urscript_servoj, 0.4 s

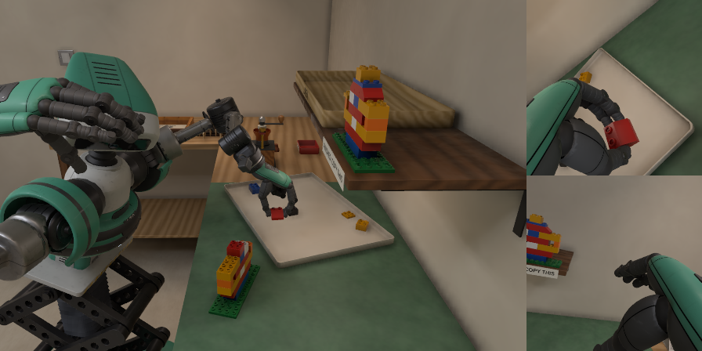R joints 17 92 70 91 105 -82 23, 404 -441 464, 58 42 -70, 80 -12 59, 96, tips 15 -12 123, 21 106 124, 4 106 125, -13 107 122, -28 104 102. L joints 133 33 -96 108 76 -92 90, 545 62 126, 1 1 -100, -96 -29 -1, 26, tips 15 -25 124, 23 -66 125, 6 -66 125, -10 -42 56, -22 -42 51. Torso joints 132. Base. Camera 683 -865 621, -17 91 -39, 98 19 1
servoj([0.2914, 1.6081, 1.2157, 1.5947, 1.8396, -1.4324, 0.3932]) # right
rq_move(0) # right
set_thumb([0.015, -0.012, 0.123]) # right
set_index([0.021, 0.106, 0.124]) # right
set_middle([0.004, 0.106, 0.125]) # right
set_ring([-0.013, 0.107, 0.122]) # right
set_little([-0.028, 0.104, 0.102]) # right
servoj([2.3161, 0.5687, -1.6734, 1.8847, 1.3272, -1.6077, 1.5715]) # left
rq_move(187) # left
set_thumb([0.015, -0.025, 0.124]) # left
set_index([0.023, -0.066, 0.125]) # left
set_middle([0.006, -0.066, 0.125]) # left
set_ring([-0.010, -0.042, 0.056]) # left
set_little([-0.022, -0.042, 0.051]) # left
set_torso([0.132])
set_base([0.000, 0.000, 0.0000])

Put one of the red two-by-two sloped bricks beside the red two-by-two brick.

servoj([0.2919, 1.6084, 1.2162, 1.5940, 1.8398, -1.4321, 0.3920]) # right
servoj([2.3384, 0.2981, -1.5659, 1.7768, 1.3964, -1.6118, 1.5495]) # left
rq_move(226) # left
set_thumb([0.018, -0.055, 0.113]) # left
set_index([0.022, -0.051, 0.120]) # left
set_middle([0.006, -0.051, 0.119]) # left
set_ring([-0.011, -0.042, 0.056]) # left
set_little([-0.021, -0.041, 0.051]) # left
set_base([0.000, 0.000, 0.0003])
